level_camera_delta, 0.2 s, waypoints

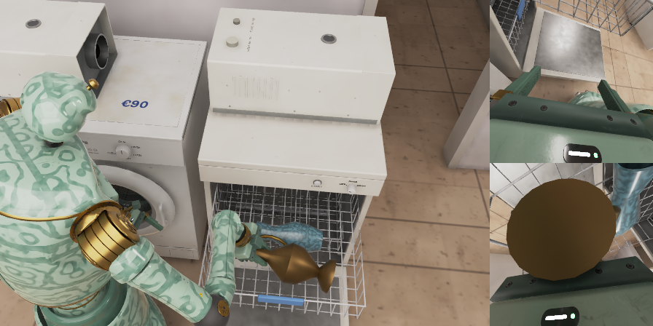R 69 1292 693, 57 82 -6, 25 -11 96, 39. L -315 1397 811, 74 61 -28, -22 -17 -96, 110. Camera 1420, 0 77 64, 100 -1 0

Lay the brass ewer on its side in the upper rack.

R484522491490490500462 L499500500500500500500
